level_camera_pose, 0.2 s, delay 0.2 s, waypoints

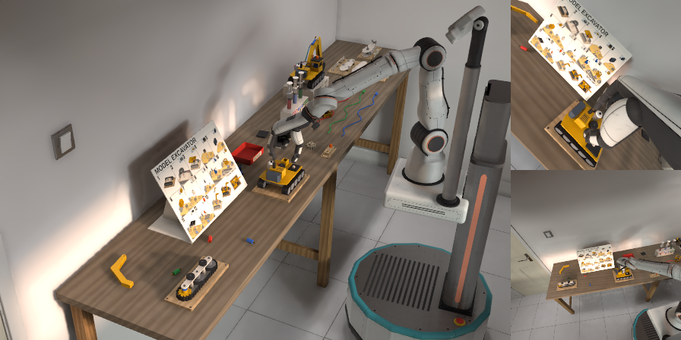R 108 1294 2183, -4 100 1, -98 -4 21, 34, tips 21 28 177, 21 104 178, 9 62 105, -14 57 94, -31 56 84. Base. Camera 1447, 0 53 85, 100 0 0
R527824796496600501402496521034t500500500i500500500m500500500r500500500l500500500 B500500500

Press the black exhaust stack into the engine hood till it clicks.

R528821796500600500402500521035t500499500i500502501r500499499l501500499
